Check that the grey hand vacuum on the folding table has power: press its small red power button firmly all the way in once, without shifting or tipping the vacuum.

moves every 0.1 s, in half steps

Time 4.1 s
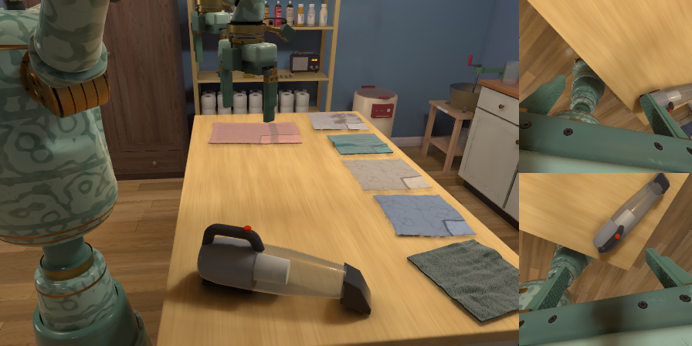C527 R494557424499600500568500426110e457482365 L469550509500600500568500426110e400501531

R500500500500500500460
R498508494500500500460e505512489
R498524484500500500460e513530474
R499544474500500500460e516542464 L499498498
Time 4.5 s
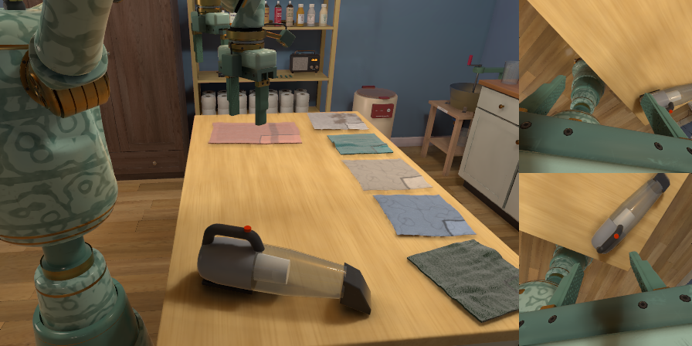C527 R494560422499600500568500426067e459485362 L469550509500600500568500426110e400501531

R499560467500500500460e515544465
R497574465500500500463
R499584467
R499588471499500498500
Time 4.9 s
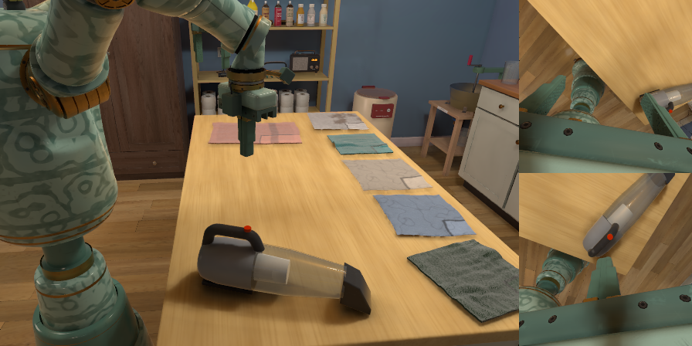C527 R494578414499600500568501426000e462495355 L469550509500600500568500426110e400501531

R499590478
R498588484
R499580488
R499568491
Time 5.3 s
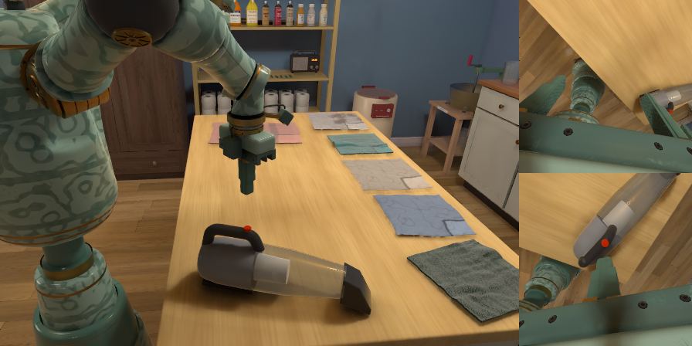C527 R494596411499600500568500426000e468504354 L469550509500600500568500426110e400501531

R499556496
R499540498e517534496
R499528498
R500516500
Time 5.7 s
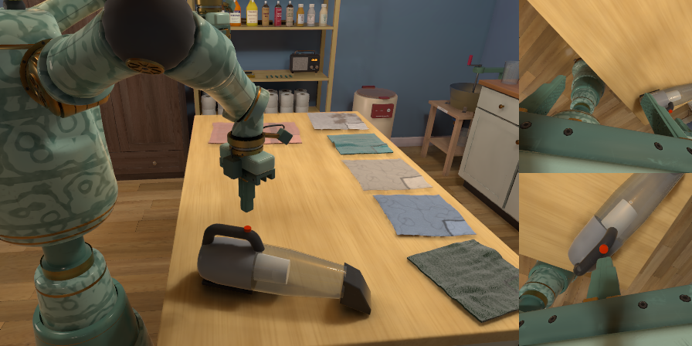C527 R494604411499600500568500426000e472511353 L469550509500600500568500426110e400501531

hold
hold
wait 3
R499498498
hold
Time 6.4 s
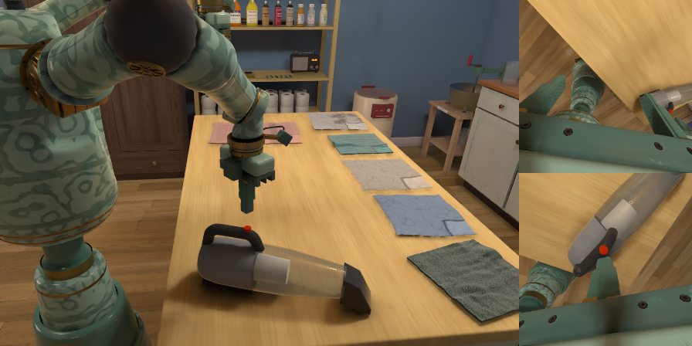C527 R494604411500600500568500426000e472511353 L469550509500600500568500426110e400501531

hold
hold
R497508500
R494522502
R494532502
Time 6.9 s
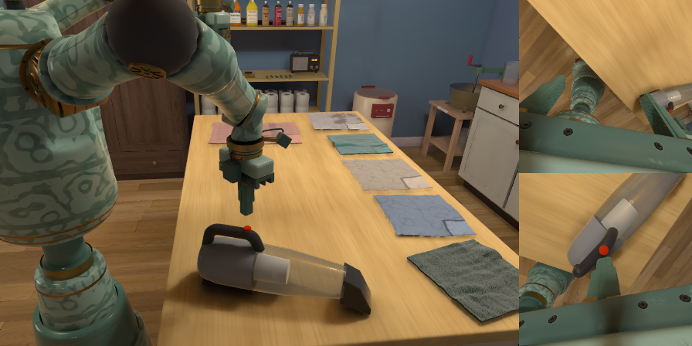C527 R493606411500600500568500426000e473513353 L469550509500600500568500426110e400501531

R494532502
R496526501
R497518500
R499514498
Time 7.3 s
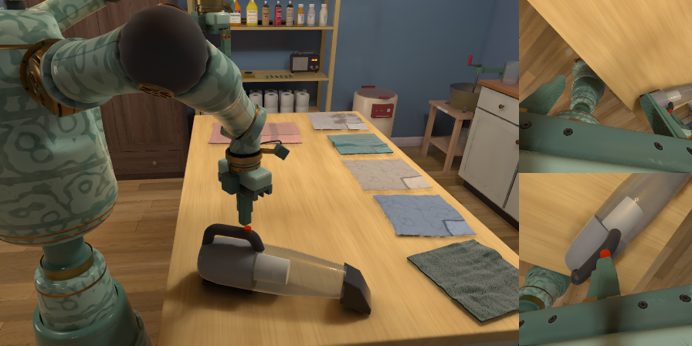C527 R493612411500600500568500426000e475518353 L469550509500600500568500426110e400501531

R500512500
R500512500
R500512500
R498512501
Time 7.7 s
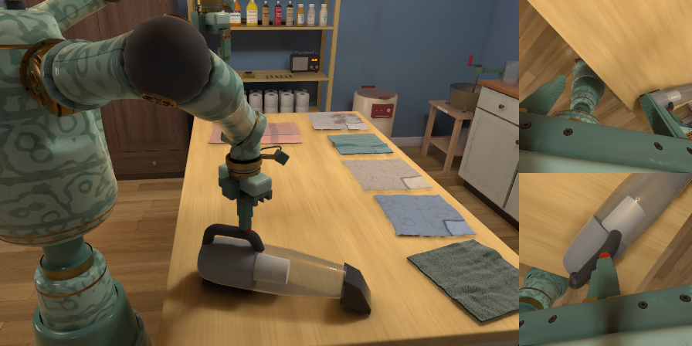C527 R493615411500600500568500426000e475520353 L469550509500600500568500426110e400501531

R498512501
R500514500
R500514500
hold
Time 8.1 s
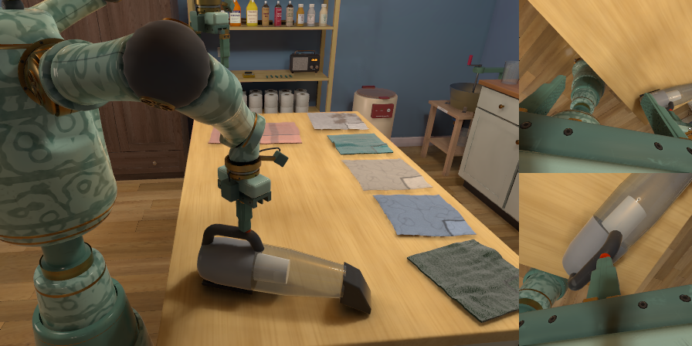C527 R492616411500600500568500426000e476521353 L468550509500600500568500426110e400501531

hold
hold
hold
R502482499
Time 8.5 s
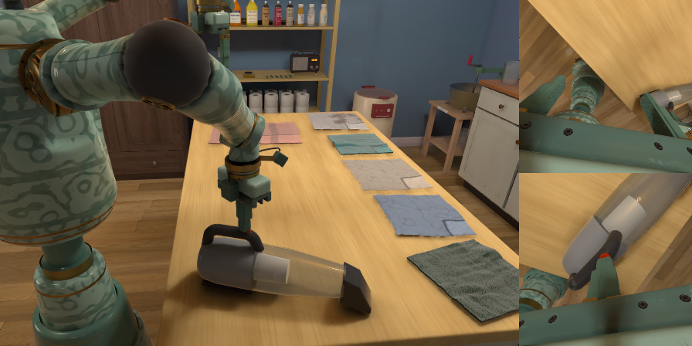C527 R492616411500600500568500426000e476521353 L468550509500600500568500426110e400501531

R502460499
R500430500
R496406501500500500540
R496396501500500500540
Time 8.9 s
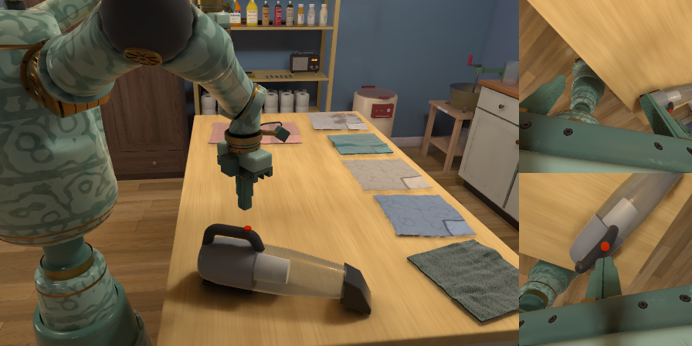C527 R493602411500600500568500426000e471509354 L469550509500600500568500426110e400501531

R498402501500500500540
R500424500500500500540
R500448500500500500540e475476496
R500474500501500502540
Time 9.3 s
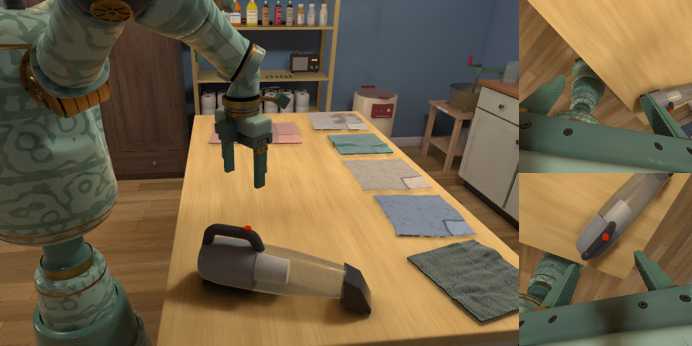C527 R492585411500600500568500426095e463498354 L469550509500600500568500426110e400501531

hold
hold
hold
hold
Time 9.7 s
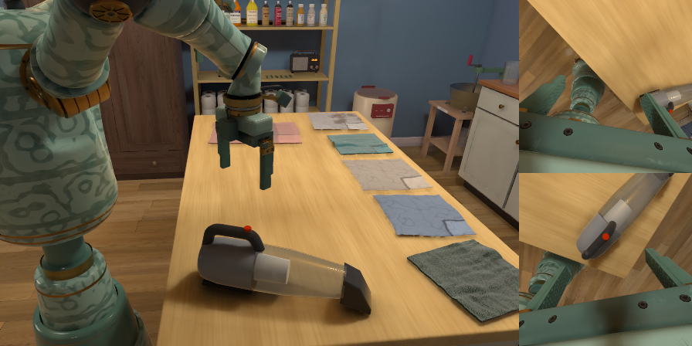C527 R493585411500600500568500426110e463498353 L469550509500600500568500426110e400501531

hold
hold
hold
hold
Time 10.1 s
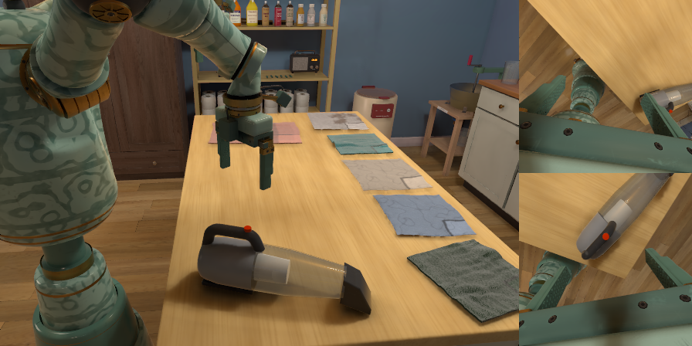C527 R493585411500600500568500426110e463498353 L469550509500600500568500426110e400501531

hold
hold
hold
hold
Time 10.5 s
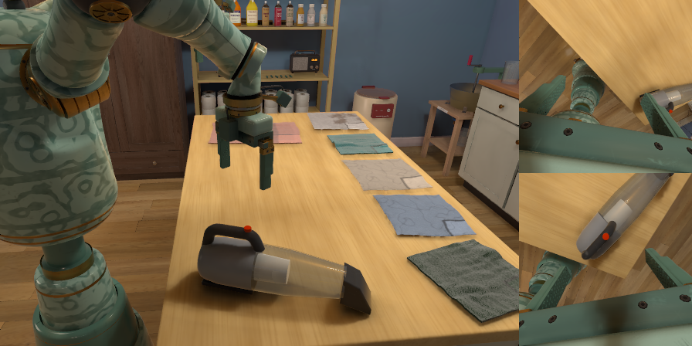C527 R493585411500600500568500426110e463498353 L469550509500600500568500426110e400501531

done
